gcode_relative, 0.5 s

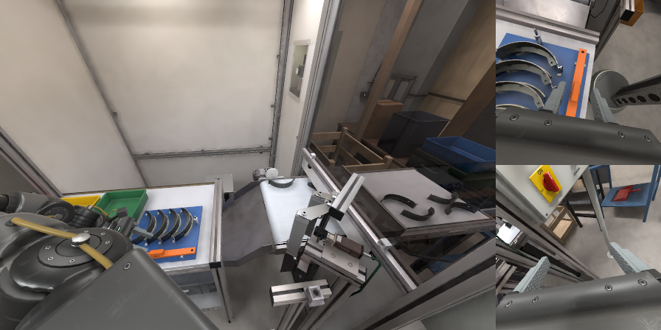R 291 -393 70, 86 1 -50, -14 -96 -25, 110. L 182 540 113, 44 -50 -75, -75 -66 0, 46. Base. Head 34 36. Camera 122 50 695, 67 46 -58, 56 -83 0

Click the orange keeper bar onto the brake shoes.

T2 G91 G1 X3.7 Y-4.5 Z-19.6 A0.1 B-0.1 C-0.1 S35.7
